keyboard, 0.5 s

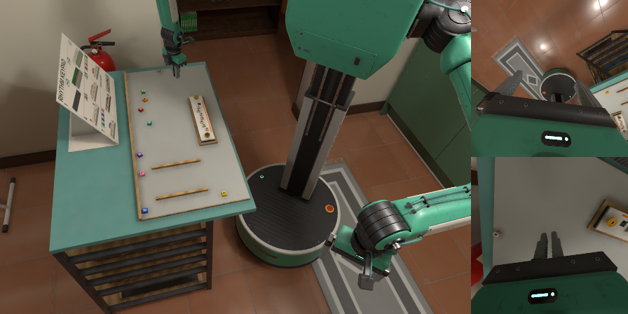R -210 982 1264, 1 100 0, 71 -1 -70, 9. L 313 759 296, 1 100 0, -87 0 48, 110. Base. Camera 1063, 5 78 63, 100 -6 0

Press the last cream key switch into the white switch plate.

R> a62 f1 w71 e7 j1
